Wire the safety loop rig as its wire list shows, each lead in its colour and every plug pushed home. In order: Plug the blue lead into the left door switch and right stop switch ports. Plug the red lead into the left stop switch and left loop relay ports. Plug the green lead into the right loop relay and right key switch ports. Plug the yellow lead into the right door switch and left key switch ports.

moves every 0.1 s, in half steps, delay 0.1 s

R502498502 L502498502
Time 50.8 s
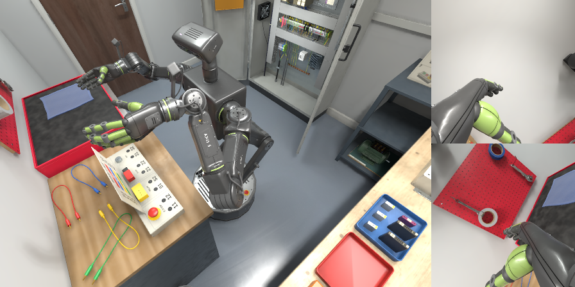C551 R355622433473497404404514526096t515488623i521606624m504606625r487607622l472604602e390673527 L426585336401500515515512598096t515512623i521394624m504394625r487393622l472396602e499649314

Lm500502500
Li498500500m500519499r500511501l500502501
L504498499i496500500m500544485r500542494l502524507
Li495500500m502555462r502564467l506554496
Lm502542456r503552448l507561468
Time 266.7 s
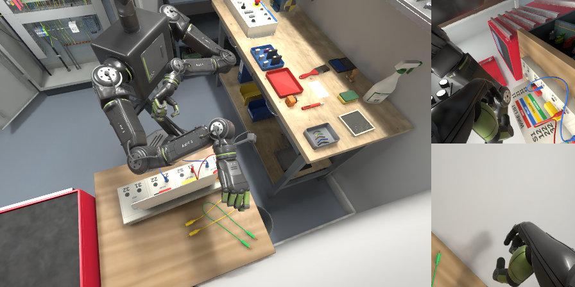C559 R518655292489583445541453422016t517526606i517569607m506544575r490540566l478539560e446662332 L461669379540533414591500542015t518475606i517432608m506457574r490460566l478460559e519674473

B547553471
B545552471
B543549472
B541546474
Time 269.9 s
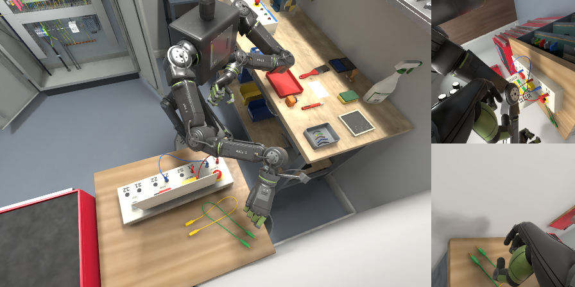C559 R539688288492597477461476411016t517526606i517569607m506544575r490540566l478539560e490672359 L513669397521533408597500522015t518475606i517432608m506457574r490460566l478460559e589674477

R483592484515536476500
R489580492510528481500
R495564498508520485500
R496542502506514490500
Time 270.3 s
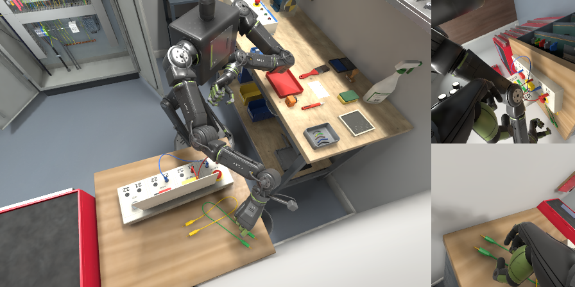C559 R535708284505599488436494424016t517526606i517569607m506544575r490540566l478539560e493674362 L512670397521533408597500522015t518475606i517432608m506457574r490460566l478460559e589674477

R496522502503508494500
R499508503501504497500
hold
hold
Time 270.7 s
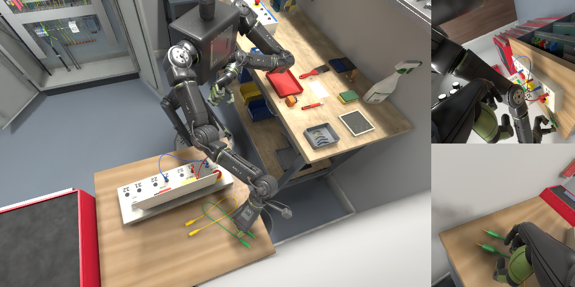C559 R535716284510599491430500429016t517526606i517569607m506544575r490540566l478539560e494675362 L512669397521533408597500522015t518475606i517432608m506457574r490460566l478460559e589674477

hold
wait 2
R499494503
hold
hold
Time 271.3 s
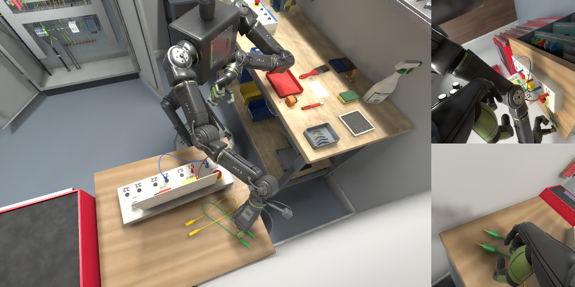C559 R535715284510599491430500429016t517526606i517569607m506544575r490540566l478539560e495675362 L512669397521533408597500522015t518475606i517432608m506457574r490460566l478460559e589674477

hold
R497508499t500503500i500496501
R498518492499502498500
R497526490t500501500i500499500
R498528492498502501500t500502499i500498499m500500499r500500499l501500499
